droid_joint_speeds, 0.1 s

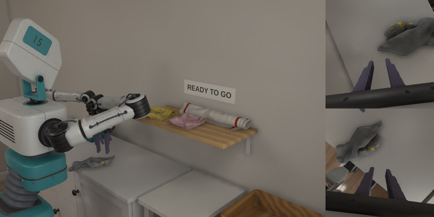R joints 112 32 -100 126 -81 75 61, 348 -67 170, 11 10 -99, 52 -85 -3, 34. L joints 89 42 -87 108 -95 74 -42, 486 101 136, 20 -26 -94, -92 28 -27, 35. Torso joints 305. Base. Camera -529 -1360 839, 68 68 -29, 71 -71 -1

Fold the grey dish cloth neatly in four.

[-0.05, 0.35, -0.01, 0.06, -0.07, 0.00, -0.66, 0.73, -0.05, -0.26, -0.10, -0.08, -0.18, -0.03, -0.42, 0.72, 0.000, 0.000, 0.000, 0.00]
